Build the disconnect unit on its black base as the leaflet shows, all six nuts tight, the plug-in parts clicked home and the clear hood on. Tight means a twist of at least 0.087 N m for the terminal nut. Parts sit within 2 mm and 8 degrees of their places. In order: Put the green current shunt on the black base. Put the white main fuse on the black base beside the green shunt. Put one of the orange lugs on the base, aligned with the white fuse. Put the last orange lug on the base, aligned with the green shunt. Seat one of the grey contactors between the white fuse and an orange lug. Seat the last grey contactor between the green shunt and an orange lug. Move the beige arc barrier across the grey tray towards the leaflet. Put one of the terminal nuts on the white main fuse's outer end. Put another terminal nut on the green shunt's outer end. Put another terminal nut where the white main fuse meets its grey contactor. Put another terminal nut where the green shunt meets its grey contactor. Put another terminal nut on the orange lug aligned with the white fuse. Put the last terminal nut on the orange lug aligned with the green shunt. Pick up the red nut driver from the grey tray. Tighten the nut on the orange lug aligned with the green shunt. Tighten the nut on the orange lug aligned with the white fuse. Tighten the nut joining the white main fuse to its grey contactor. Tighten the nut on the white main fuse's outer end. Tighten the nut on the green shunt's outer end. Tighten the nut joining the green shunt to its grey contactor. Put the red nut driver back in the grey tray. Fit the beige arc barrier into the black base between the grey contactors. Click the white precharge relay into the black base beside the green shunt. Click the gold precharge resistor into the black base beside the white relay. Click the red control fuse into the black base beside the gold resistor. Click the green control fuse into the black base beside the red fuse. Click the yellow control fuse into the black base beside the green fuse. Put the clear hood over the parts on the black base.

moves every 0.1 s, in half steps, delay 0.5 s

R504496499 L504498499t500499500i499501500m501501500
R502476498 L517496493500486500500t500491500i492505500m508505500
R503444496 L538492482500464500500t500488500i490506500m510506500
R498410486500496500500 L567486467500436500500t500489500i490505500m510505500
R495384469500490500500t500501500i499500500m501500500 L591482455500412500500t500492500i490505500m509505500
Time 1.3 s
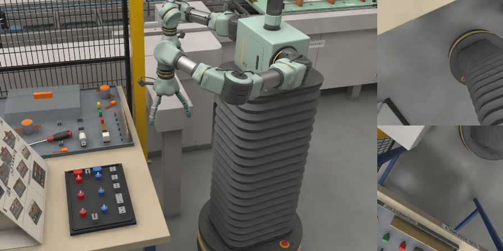C533 R485733726500600500539500408142t500418647i571541647m429541647e490693793 L485725613500600500461500592142t500582647i571459647m429459647e542675572

R490384441500480500500t500509500i492496500m508496500 L609478446500396500500t500494500i490505500m510505500
R481400413500472500500t500512500i490494500m510494500 L617478443500388500500t500495500i490506500m510506500
R472442392502464502500t500511500i491494500m509494500 L620478442500384500500t500495500i491506500m509506500
R468490379502462502500t500508499i491495499m509495499 L620478442500382500500t500493500i490506500m510506500e597522444
R469540387500464502500t500506500i491495500m509495500 L620478442500382498500t500492500i490506500m510506500e598528448
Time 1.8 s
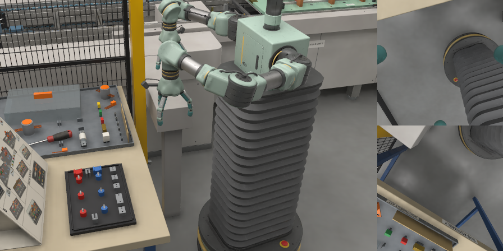C533 R485723724500600500541500409142t500418647i571541647m429541647e488687790 L493724609500600500438500578120t500568647i559466647m441466647e548676566

R476584406500470500500t500505500i491495500m509495500 L619478444500380498500t500491500i490506500m510506500e601522455
R483614436498478500500t500506500i490494500m510494500 L619476446500382498500t500492500i490506500m510506500e604520459
R491632460500486500500t500507500i490494500m510494500 L619476446500382498500t500492500i490506500m511506500
R496630479498492502500t500508500i490494500m510494500 L619476446500382498500t500492500i490506500m511506500
R500618490t500508500i490494500m510494500 L619476446500382498500t500489500i495503500m505503500
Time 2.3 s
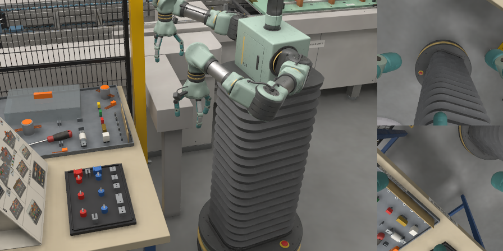C533 R479713704500600501560501420114t500434647i556532647m444532647e478679770 L515720597499600500401499512091t500558647i544475647m456475647e568680554

R503588496t500508500i490494500m510494500 L619480446500382498500t500488500i495502500m504502500e629502484
R502550500t500508500i490494500m510494500 L619482446498382498500t500488500
R502520502t500508500i495497500m505497500 L608492452498392498500t500497499i494504498m506503498
Rt500511500i495497500m505497500 L592504459500408500500t500490497i486509495m515509495
Rt500512500 L564510472500436500500t500496499i497502499m504502499
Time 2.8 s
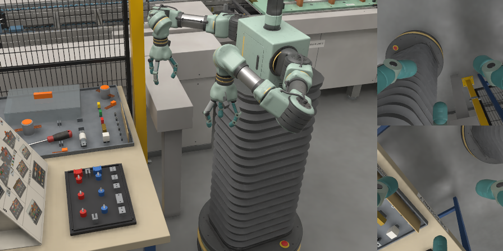C533 R477734695500600501568500427088t500443647i543525647m457525647e475691763 L536716587500600500418500443062t500547647i531482647m470483647e586683548

Rt500502500i495497499m505497499 L537510484t500490498i492504497m508504497
Rt500509497i485492495m515492495 Lt500501502i508495503m492495503
Rt500503499i497498499m504498499 Lt500502501i507496502
Rt500511498i491495497m509495497
Rt500500501i508504502m492504502
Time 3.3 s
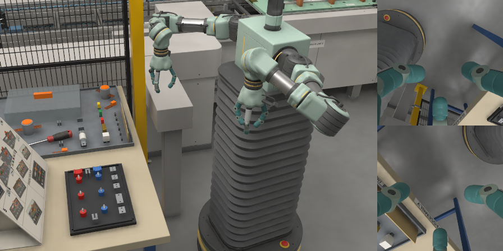C533 R477743695500600500568500427060t500459647i532518647m468518647e475699764 L559715576500600500482500402035t500531645i520489644m481489644e615685546

Ri507504502m493504502
hold
R504496503t500499501 L503496505
R504496503 L503494505
R503496505
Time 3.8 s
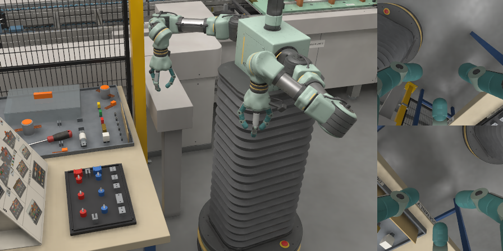C533 R476743695500600500568500427040t500468645i523513644m478513644e475699764 L560716575500600500488500401046t500531646i527485646m473484647e617686546

hold
hold
L501498504500498500500
hold
hold
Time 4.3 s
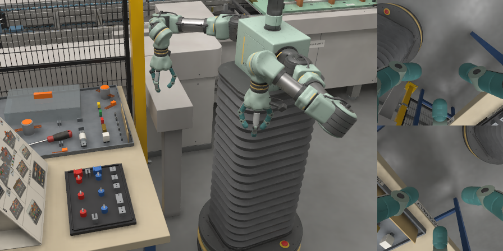C533 R477743695500600500568500427053t500465647i530517647m470517647e475698764 L561715576500600500488500401047t500532646i527484646m473484647e617686546

L502498502 B502498505
B504495513
B508492523
B511489532
B515485542
R500498502 B518482551
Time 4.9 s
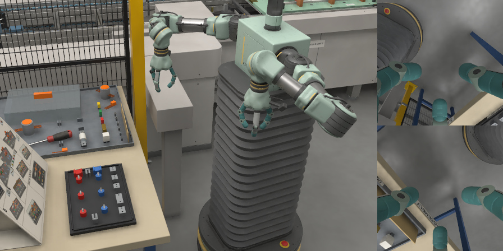C533 R477743695500600500568500427053t500465647i530517647m470517647e475698764 L561715576500600500488500401047t500532646i527484646m473484647e617686546

B521479560
B524477567
B526475573
B528474578
B530472583
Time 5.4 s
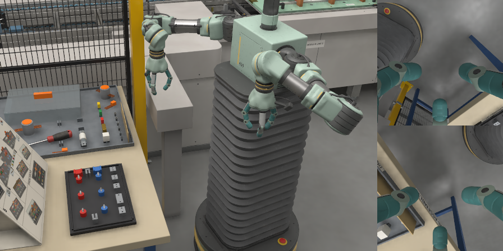C533 R470743686500600500575500434053t500465647i530517647m470517647e459698752 L566716575500600500499500400047t500532646i527484646m473484647e626686553

B532471586
B532470588
B532470589
B532470590
B532471588
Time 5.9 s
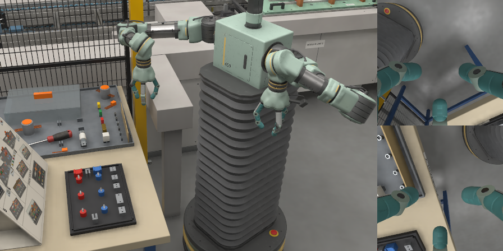C533 R459743661500600500589500454053t500465647i530517647m470517647e431698721 L578715578500600500523500403047t500532646i527484646m473484647e643686571

B531471586
B530472582
R501498502 B528474577
B526476571
B523478565
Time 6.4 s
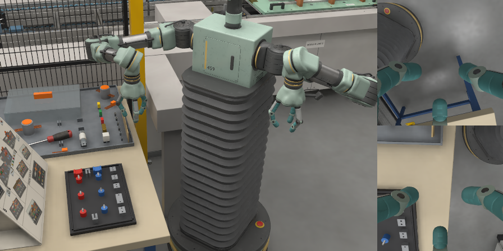C533 R453743628500600500599500484053t500465647i530517647m470517647e408698677 L592715584500600500551500414047t500532646i527484646m473484647e656686598

B520480558
B517483549
B514486539
B511489530
B507493521
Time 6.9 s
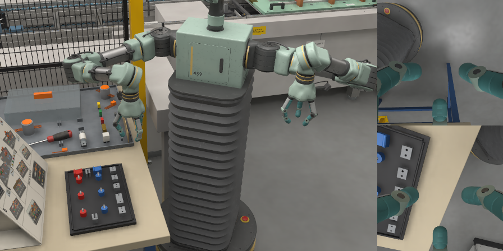C533 R456743598500600500599500510053t500465647i530517647m470517647e400698635 L601715593500600500572500431047t500532646i527484646m473484647e660686622

B504496511
hold
hold
hold
hold
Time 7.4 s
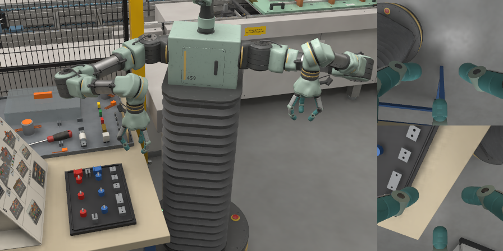C533 R461743583500600500597500524053t500465647i530517647m470517647e400698615 L606715598500600500581500442047t500532646i527484646m473484647e659686634

hold
E496500
E477503
E446506
E410511
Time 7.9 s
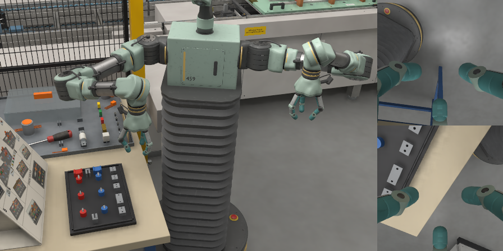C533 R462742581500600500597500526053t500465647i530517647m470517647e400698612 L607715599500600500582500443047t500532646i527484646m473484647e659686635

E381514
E368515
E373515
E395512
E431508
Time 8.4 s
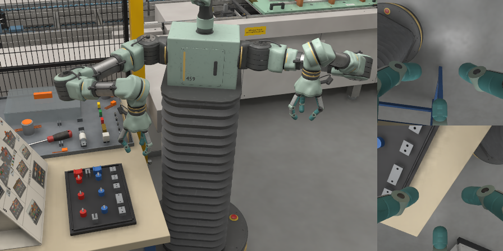C533 R462743581500600500597500526053t500465647i530517647m470517647e400698612 L607715599500600500582500443047t500532646i527484646m473484647e659686635

hold
hold
hold
hold
hold
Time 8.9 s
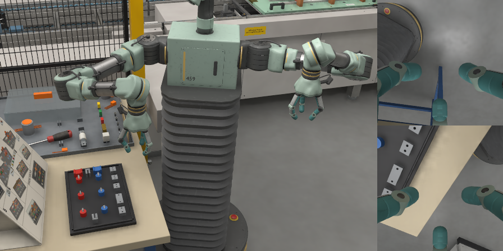C533 R462743581500600500597500526053t500465647i530517647m470517647e400698612 L607715599500600500582500443047t500532646i527484646m473484647e659686635

hold
R475502514500498500500
R449506526500496500500
R413514542500494500500
R389518555500494500500
R372522562500492500500
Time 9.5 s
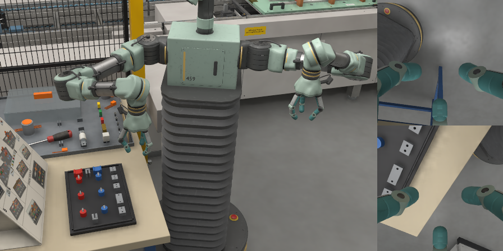C533 R462743581500600500597500526053t500465647i530517647m470517647e400698612 L607715599500600500582500443047t500532646i527484646m473484647e659686635

R365524567500492500500
R363524566499490502500
R363524566499490502500
R363522566499490502500
R365522567502492501500
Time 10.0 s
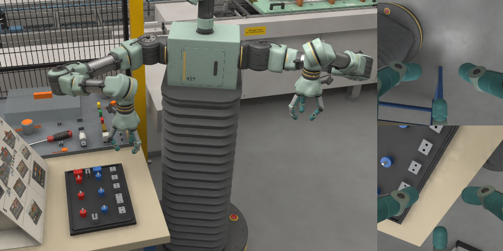C533 R447745588500600500596500529053t500465647i530517647m470517647e389699627 L607715599500600500582500443047t500532646i527484646m473484647e659686635

R363522566500492500500
R365524567502492501500
R363524566499490502500
R365522567499490502500
R363522566499490502500
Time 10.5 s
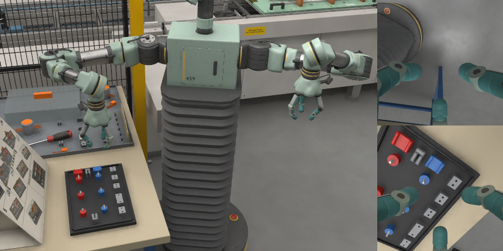C533 R420751601500600499593500536053t500465647i530517647m470517647e376696656 L606715599500600500582500443047t500532646i527484646m473484647e659686635

R365522567499492502500
R363522566501492503500
R365522567501492503500e509482560
R365522567499490502500e509490554
R365524567499490502500e508494542
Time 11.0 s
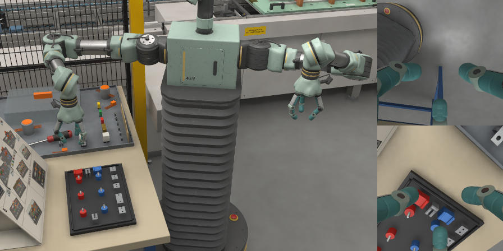C533 R393756614500600500591500541053t500465647i530517647m470517647e374690681 L606715599500600500582500443047t500532646i527484646m473484647e659686635

R365524567499490502500
R365524567499490502500
R365522567499490502500
R363522566499492502500
R365522567501492503500
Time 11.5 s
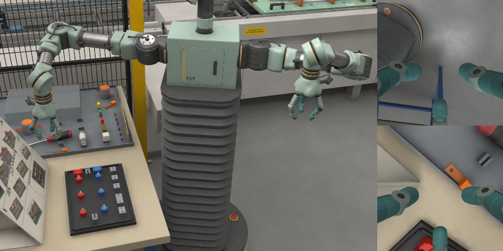C533 R369760625499600500589501546053t500465647i530517647m470517647e376686693 L606715599500600500582500443047t500532646i527484646m473484647e659686635

R365522565501492503500
R367524566501490503500
R372528562501490503500
R389534555
R412538544501494503500
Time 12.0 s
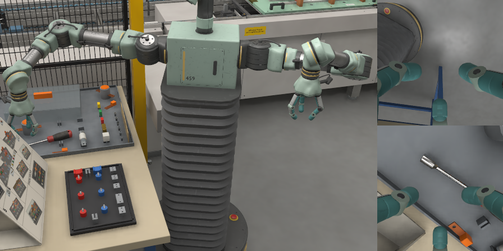C533 R339766639500600499585501552053t500465647i530517647m470517647e376686695 L606715599500600500582500443047t500532646i527484646m473484647e659686635

R446528529
hold
hold
R500496504499500502500
R501496503
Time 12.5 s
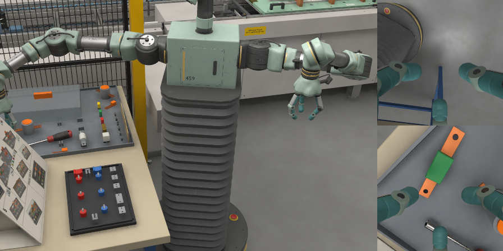C533 R317772649499600500582501557053t500465647i530517647m470517647e375690686 L606715599500600500582500443047t500532646i527484646m473484647e659686635

R502496501499500502500
R502498501
hold
hold
hold
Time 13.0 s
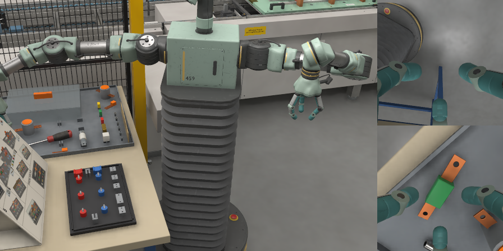C533 R311775652499600500582501558053t500465647i530517647m470517647e374695679 L606715599500600500582500443047t500532646i527484646m473484647e659686635

hold
hold
R504496500
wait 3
R504496502
hold
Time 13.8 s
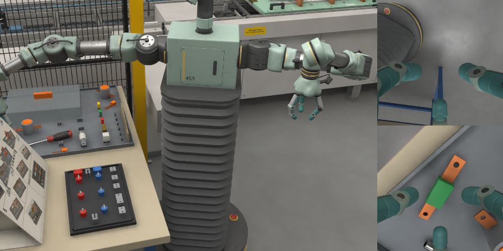C533 R311775652498600500582502558053t500465647i530517647m470517647e374695679 L606715599500600500582500443047t500532646i527484646m473484647e659686635

hold
R503518504
R505538504499498502500
R506554505
R505554504
R504538502
hold
